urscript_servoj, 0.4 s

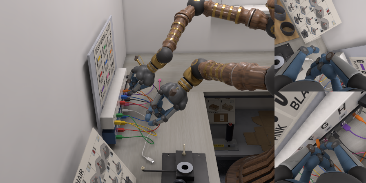R joints 23 102 -111 100 49 -60 -88, 850 1 140, 70 6 -71, -71 -6 -70, 0, tips 0 27 136, 3 8 170, 0 -26 94, -9 10 174. L joints 71 108 -98 136 45 -79 -74, 672 412 244, 68 38 -63, 55 31 77, 0, tips 0 -27 137, 17 0 179, 0 26 93, -17 0 179. Torso joints 190. Base. Camera 508 1443 962, 17 -85 -49, -98 -17 -6
servoj([0.3938, 1.7749, -1.9347, 1.7442, 0.8611, -1.0389, -1.5388]) # right
rq_move(255) # right
set_thumb([0.000, 0.027, 0.136]) # right
set_index([0.003, 0.008, 0.170]) # right
set_middle([0.000, -0.026, 0.094]) # right
set_ring([-0.009, 0.010, 0.174]) # right
servoj([1.2420, 1.8877, -1.7145, 2.3671, 0.7876, -1.3852, -1.2994]) # left
rq_move(255) # left
set_thumb([0.000, -0.027, 0.137]) # left
set_index([0.017, 0.000, 0.179]) # left
set_middle([0.000, 0.026, 0.093]) # left
set_ring([-0.017, 0.000, 0.179]) # left
set_torso([0.190])
set_base([0.000, 0.000, 0.0000])

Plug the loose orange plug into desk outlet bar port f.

servoj([0.3944, 1.7667, -1.9385, 1.7261, 0.8482, -1.0275, -1.5432]) # right
set_thumb([0.000, 0.035, 0.121]) # right
set_index([-0.011, 0.000, 0.160]) # right
set_middle([0.000, -0.025, 0.110]) # right
set_ring([0.011, 0.001, 0.160]) # right
set_thumb([0.000, -0.034, 0.122]) # left
set_index([0.018, -0.001, 0.178]) # left
set_middle([0.000, 0.024, 0.109]) # left
set_base([0.000, 0.000, -0.0001])
